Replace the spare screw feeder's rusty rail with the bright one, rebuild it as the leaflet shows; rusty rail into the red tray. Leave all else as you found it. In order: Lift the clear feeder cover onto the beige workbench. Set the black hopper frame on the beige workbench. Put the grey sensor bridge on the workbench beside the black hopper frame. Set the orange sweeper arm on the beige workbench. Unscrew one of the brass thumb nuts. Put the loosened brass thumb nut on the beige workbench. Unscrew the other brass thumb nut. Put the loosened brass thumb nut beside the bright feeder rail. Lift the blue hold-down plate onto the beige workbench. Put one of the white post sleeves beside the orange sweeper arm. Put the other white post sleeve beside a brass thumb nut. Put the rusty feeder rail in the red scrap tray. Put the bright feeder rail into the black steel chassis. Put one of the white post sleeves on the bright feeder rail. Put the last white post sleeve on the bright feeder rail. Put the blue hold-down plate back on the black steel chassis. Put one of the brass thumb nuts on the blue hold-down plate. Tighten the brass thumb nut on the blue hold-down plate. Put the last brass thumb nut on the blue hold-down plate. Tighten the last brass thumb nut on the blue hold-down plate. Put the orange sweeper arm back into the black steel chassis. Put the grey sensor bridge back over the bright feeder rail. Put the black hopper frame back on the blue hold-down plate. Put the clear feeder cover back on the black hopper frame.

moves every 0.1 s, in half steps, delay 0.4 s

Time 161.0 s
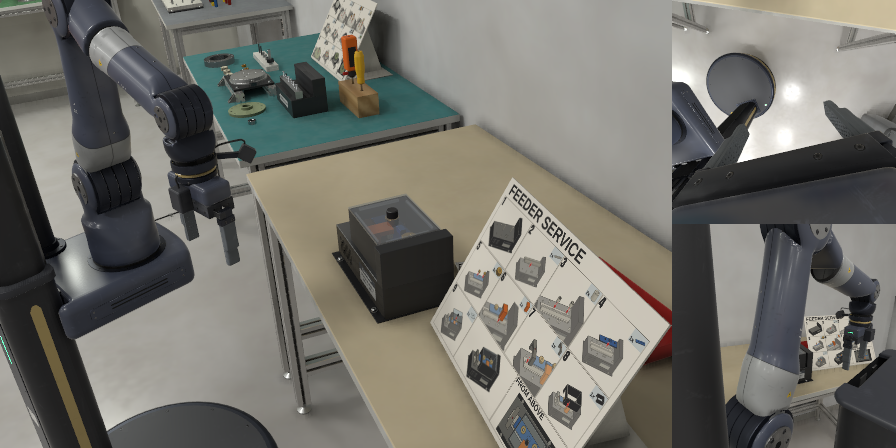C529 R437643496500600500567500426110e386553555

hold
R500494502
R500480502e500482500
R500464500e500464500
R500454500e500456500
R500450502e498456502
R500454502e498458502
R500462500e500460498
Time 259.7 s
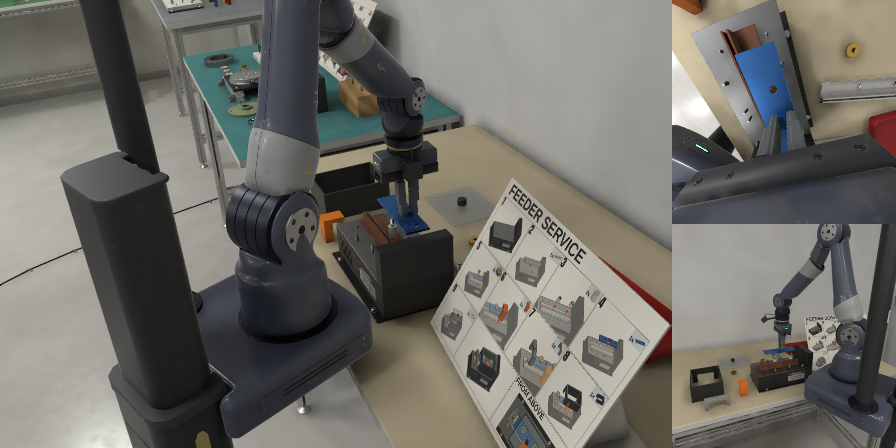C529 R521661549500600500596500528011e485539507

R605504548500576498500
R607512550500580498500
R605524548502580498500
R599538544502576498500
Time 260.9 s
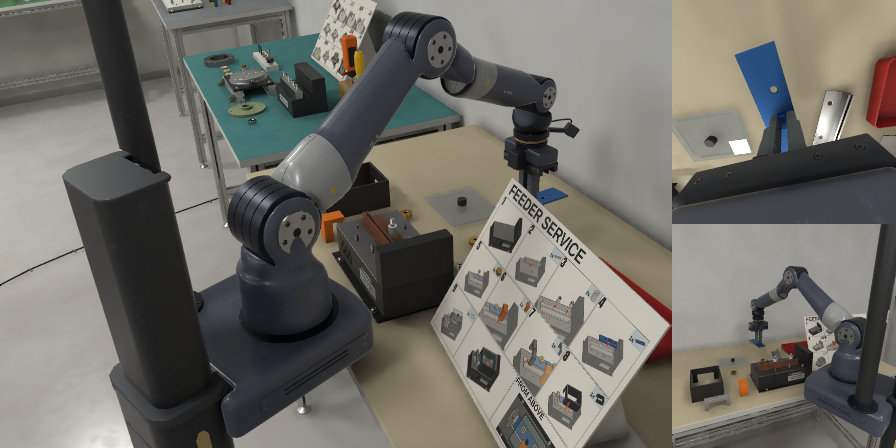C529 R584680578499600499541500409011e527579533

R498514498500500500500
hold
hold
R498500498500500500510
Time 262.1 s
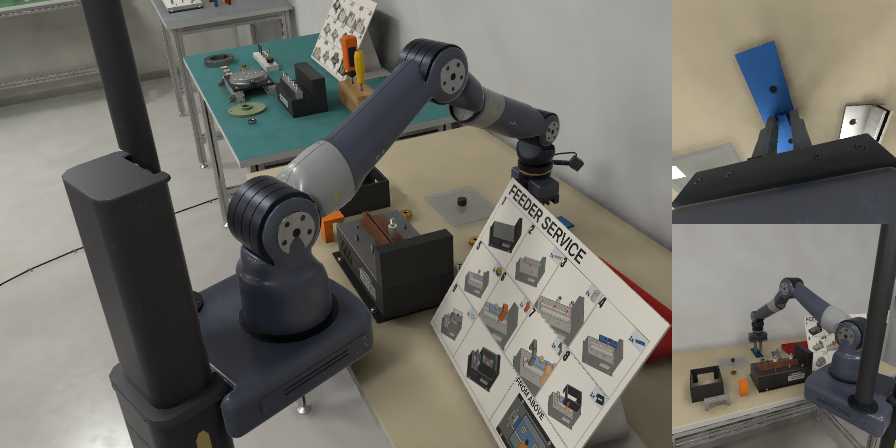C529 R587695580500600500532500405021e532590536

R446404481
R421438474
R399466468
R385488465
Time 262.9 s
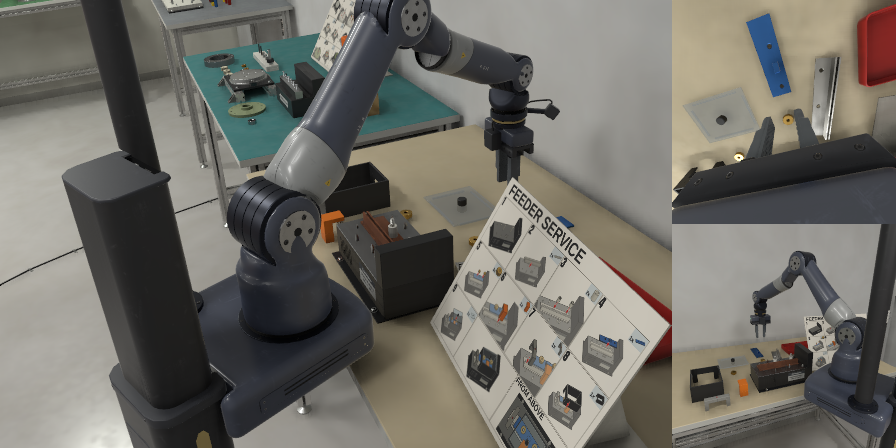C529 R568664574500600500532500405031e514561526

R381502461
R385504465
R395508466
R423516476
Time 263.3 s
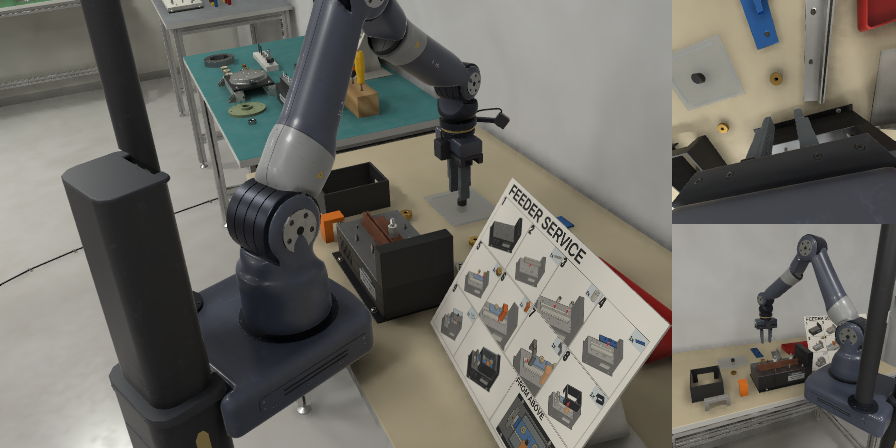C529 R543664566501600500532500405031e499549520

R452524485
R478536493
R494544496
R500538498
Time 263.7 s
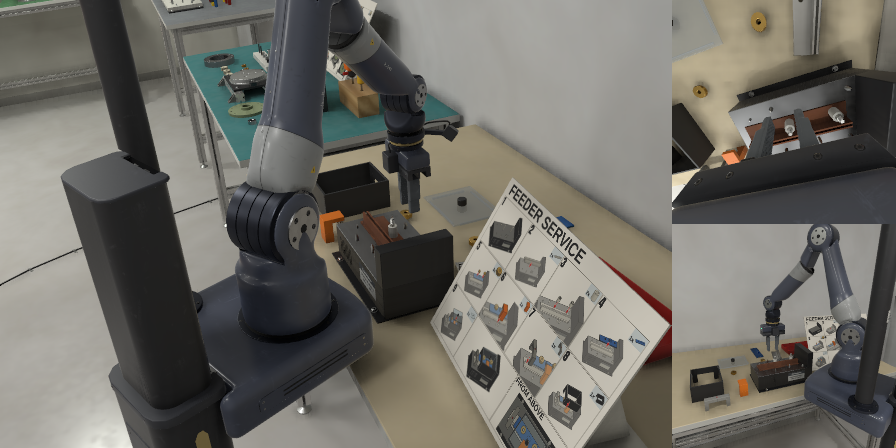C529 R518665558501600500532500405031e486542514

R502526500
R500514498
R500508498500500500469
hold
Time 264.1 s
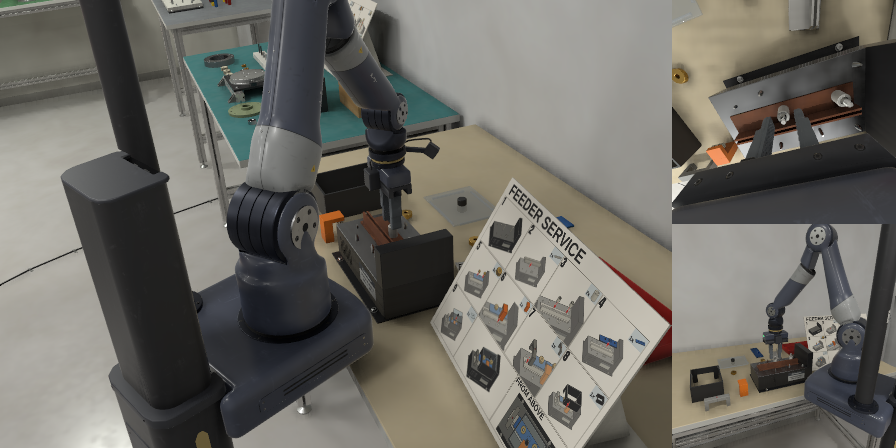C529 R511672556500600500532500405031e487543517

hold
hold
hold
hold
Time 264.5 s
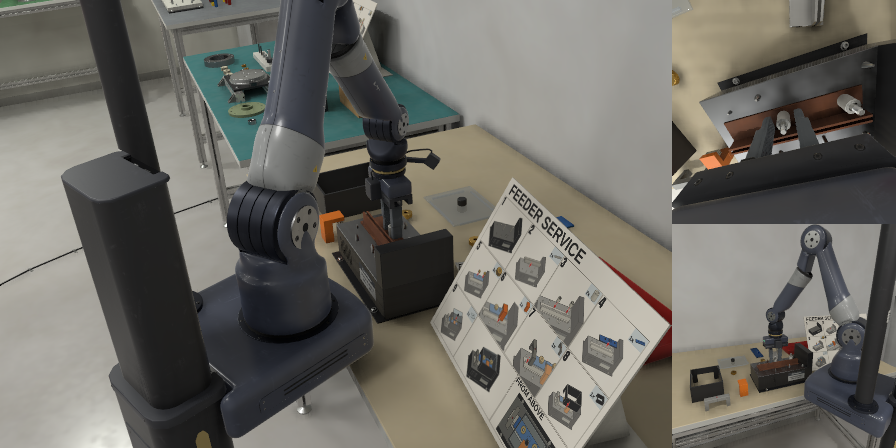C529 R511676556500600500532500405029e489545520

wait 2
R500480498
R500462498
R500452498
R500450500
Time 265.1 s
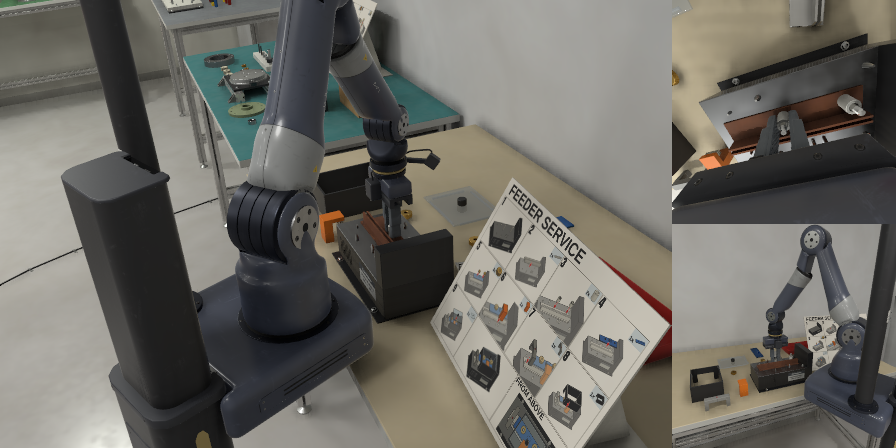C529 R511677556500600500532500405017e489545521

R498454506
R494464516
R487476542
R478484571
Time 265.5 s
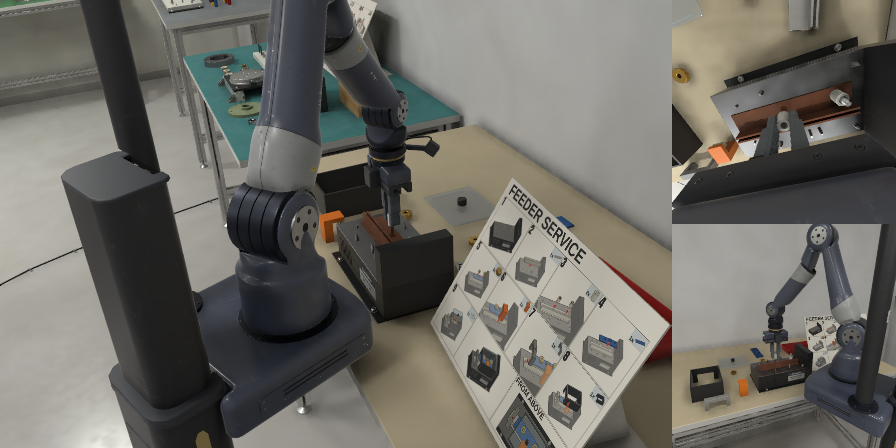C529 R511668556500600500532500405017e486542516

R470492593
R466500607
R468520605
R470540599
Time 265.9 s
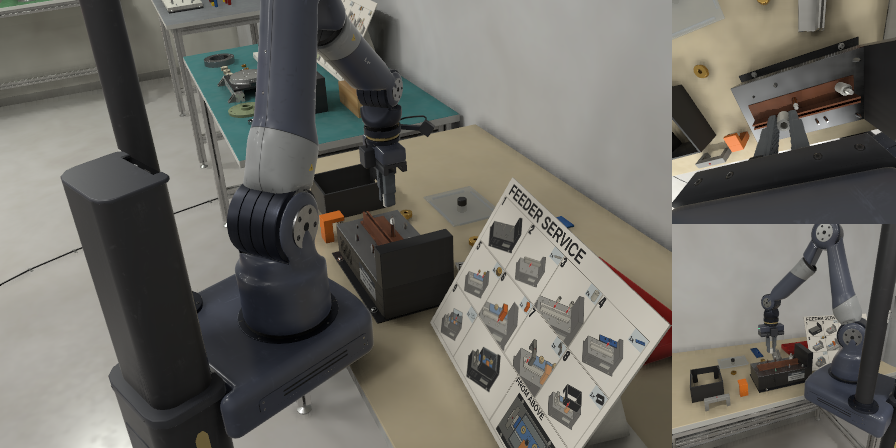C529 R509661563500600500532500405017e482540513

R476568577
R481590554
R489596532
R496590516
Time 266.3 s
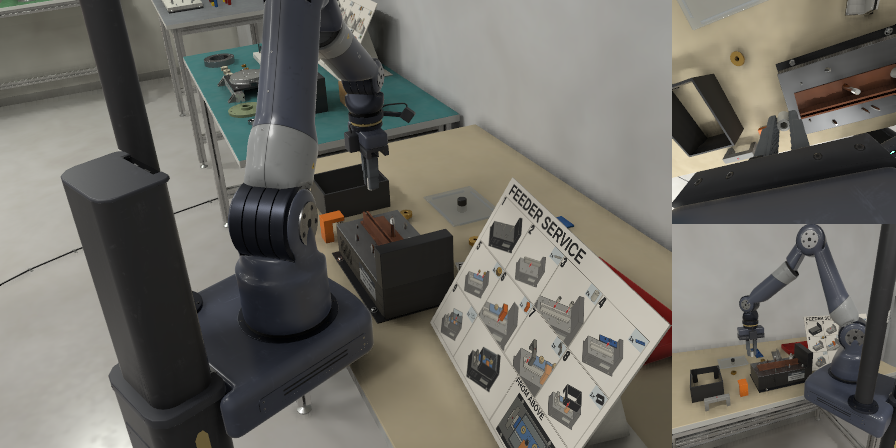C529 R502664586500600499532499405017e481546526

R500572506
R500554500
R500536498
R500526496
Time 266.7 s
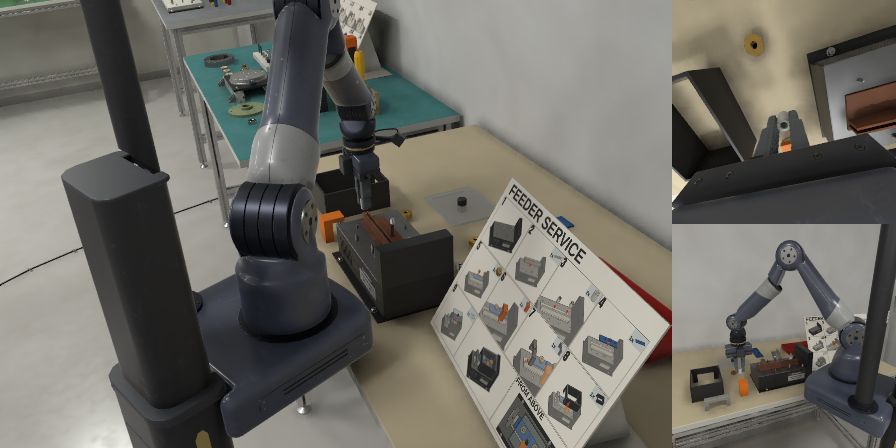C529 R498683597500600499532499405017e483558544

R500514498
hold
hold
R500500496500500500510
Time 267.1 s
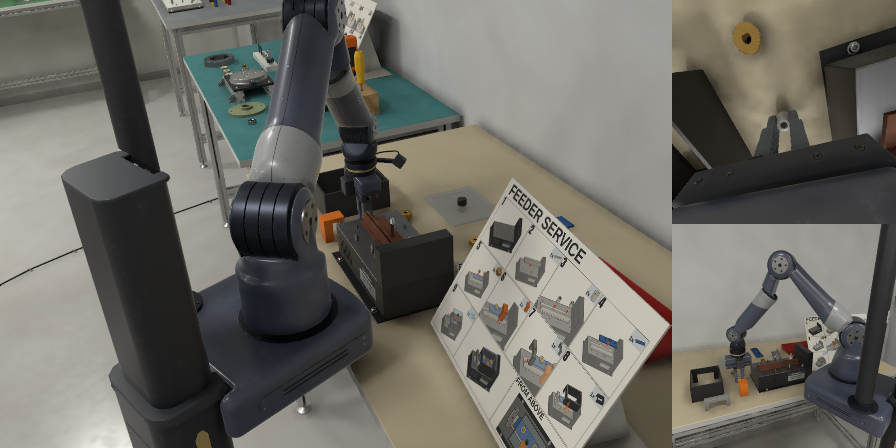C529 R498694598500600500532500405017e485566551

R500500496500500500505
hold
R500498498
R500496498502500500504
hold
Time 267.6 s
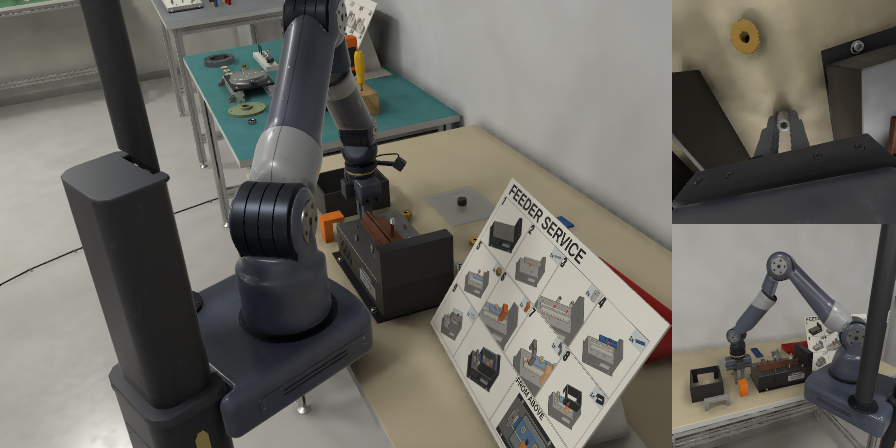C529 R498695598500600500532500405018e485567552

R500494498
R500476498
R502450496500500500505
R504422490
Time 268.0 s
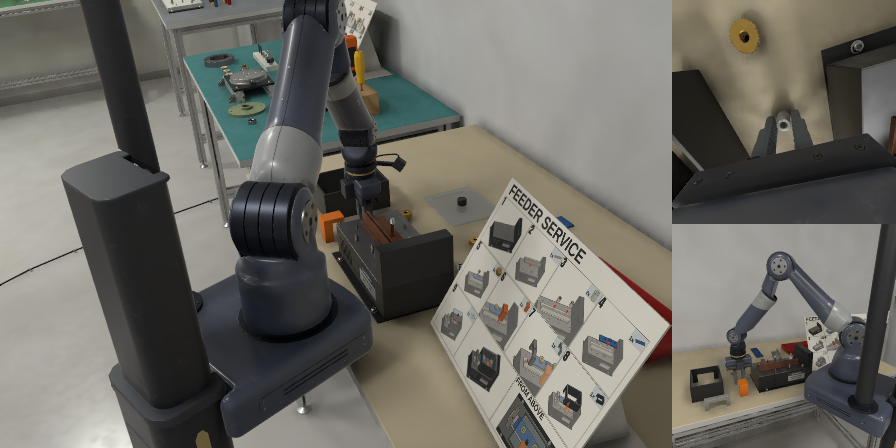C529 R498695598500600500532500405026e485567552

R506402480
R513400456
R522412431
R530432407
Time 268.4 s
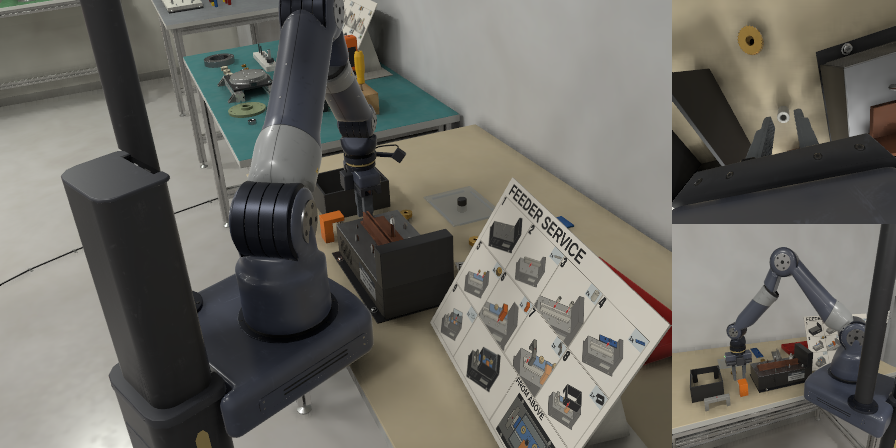C529 R498688597500600500532500405031e484564549

R534456393
R535478389
R537490383
R539498381
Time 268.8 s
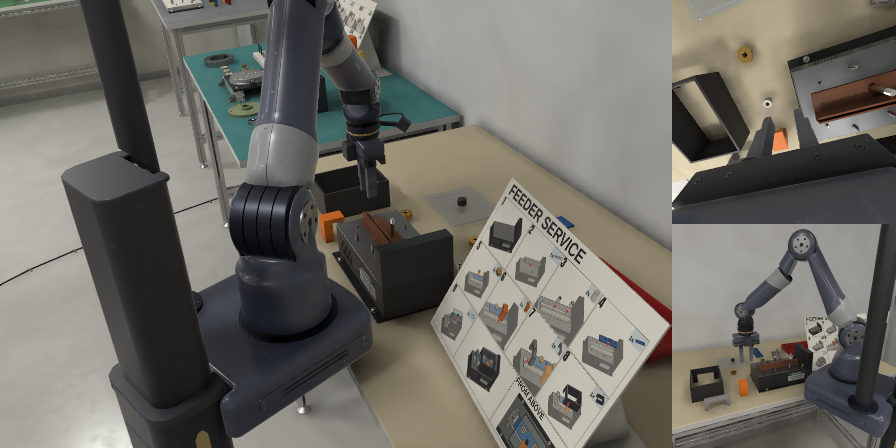C529 R502668586500600501532501405031e482550533

R537502383
R535506389
R532510401
R524518427
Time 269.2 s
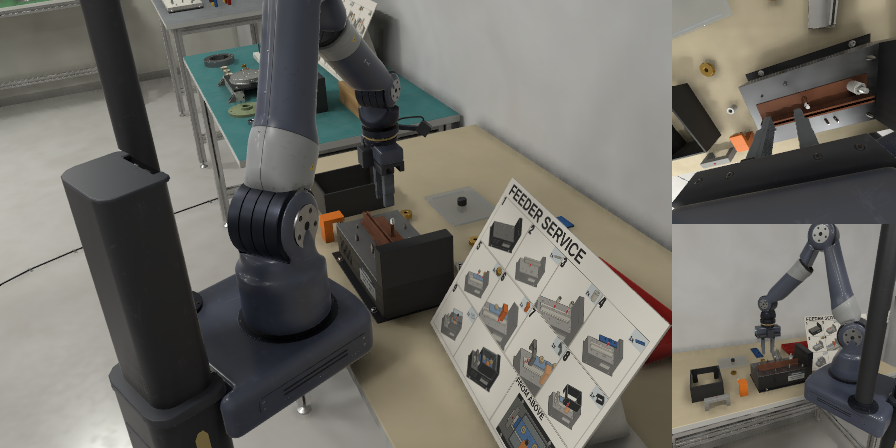C529 R510663562500600501532501405031e482541516

R515526458
R508538480
R502546492
R500540498
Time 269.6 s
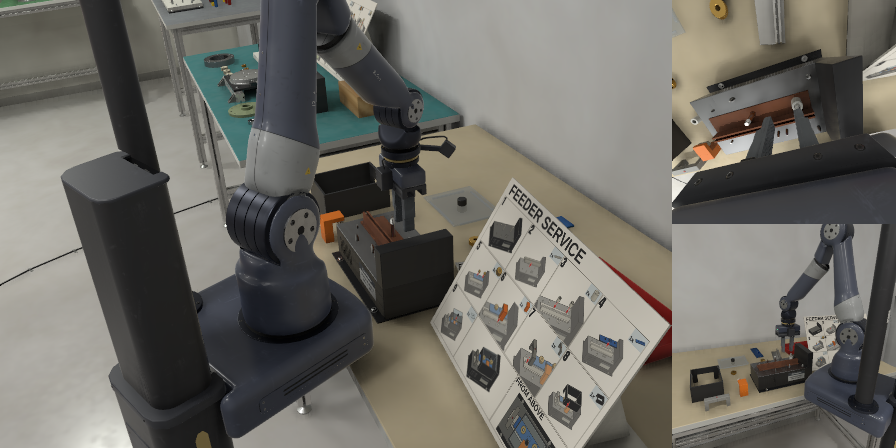C529 R517665539500600501532501405031e483538504

R500526500
R500514500
R500508500500500500469
hold
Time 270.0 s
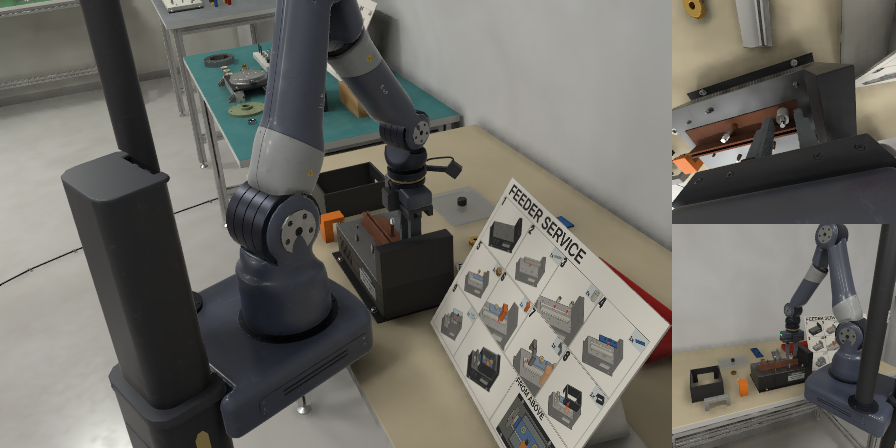C529 R518673535500600500532500405031e489540507

hold
hold
hold
hold
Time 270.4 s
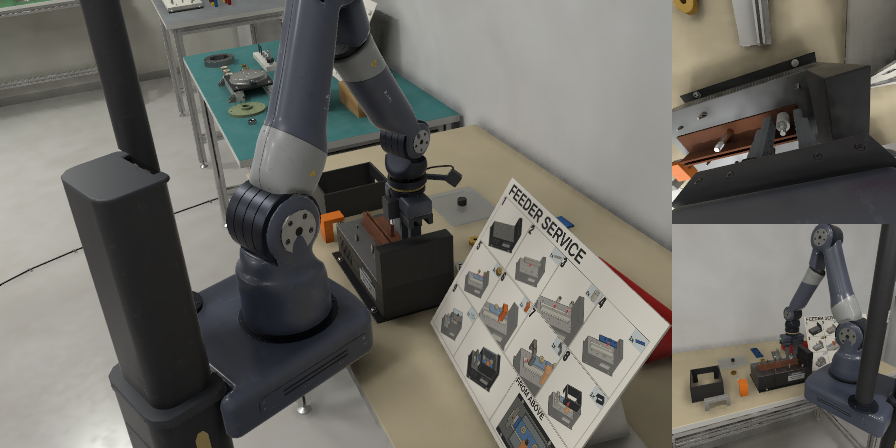C529 R518676536500600500532500405025e492542510

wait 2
R500480498
R500460498
R500450498
R500450498
R502456506
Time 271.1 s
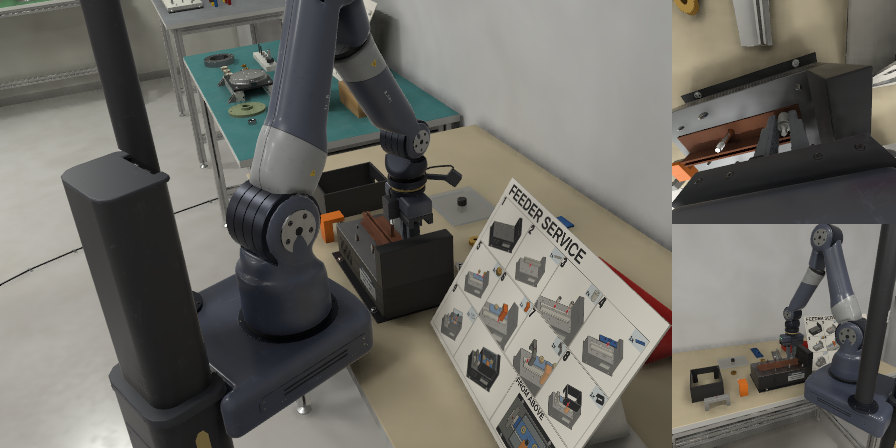C529 R518676536500600500532500405017e492542510

R508464520
R521476548
R532486573
R540494593
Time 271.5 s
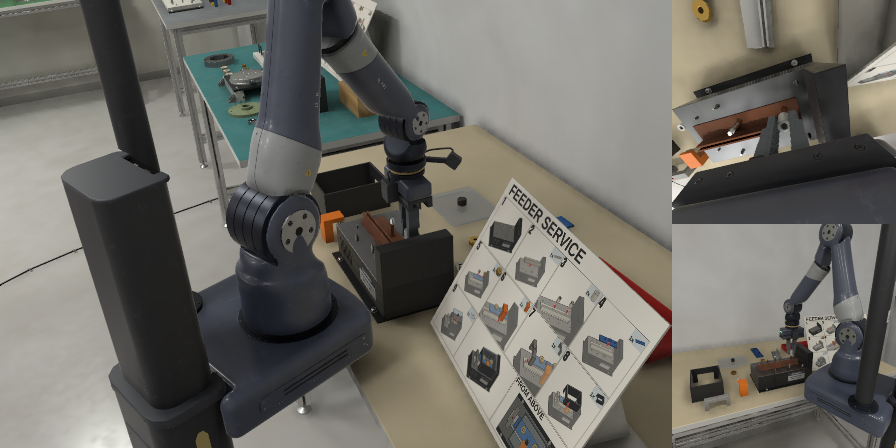C529 R518667536500600500532500405017e485538503

R546500603
R546516605
R542538599
R536566579
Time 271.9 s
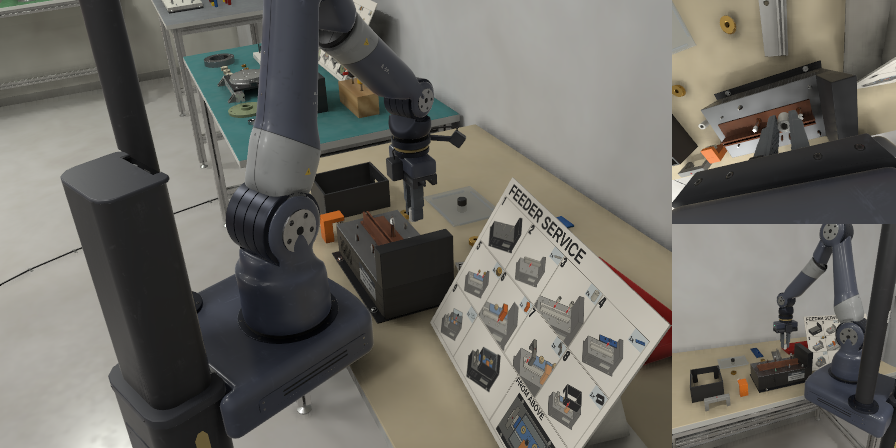C529 R523661546500600500532500405017e485539505

R527590561
R517598538
R509596522
R504574508
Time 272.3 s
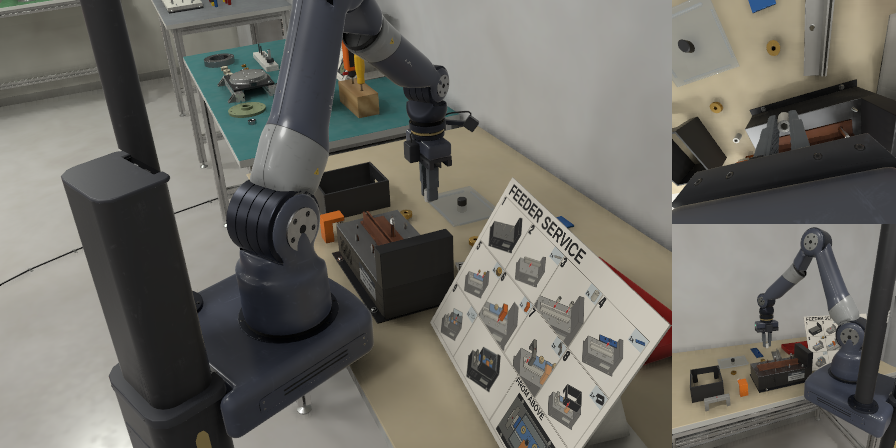C529 R532665568500600499532499405017e495547521

R502554500
R500538496
R500528496
R498514498
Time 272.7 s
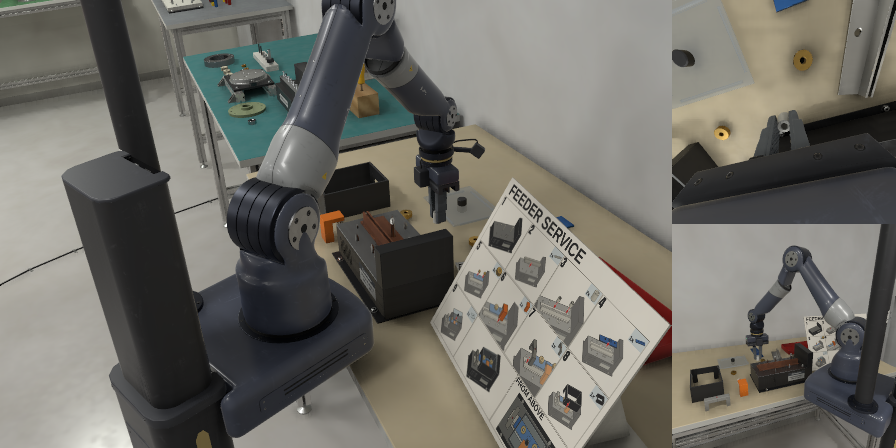C529 R537685578500600500532500405017e505561536

hold
hold
R500502498
R500502498500500500510
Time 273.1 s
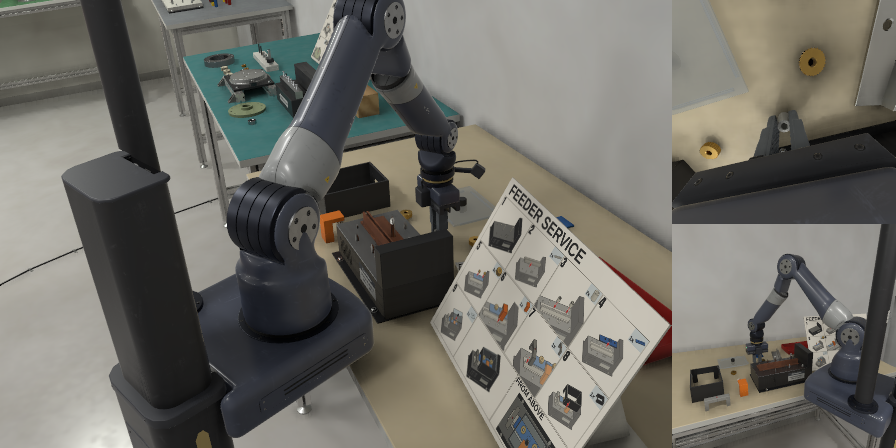C529 R537695579500600500532500405017e508567540

R500500498500500500505
R500498498500500500507
hold
R500492498
R498474498
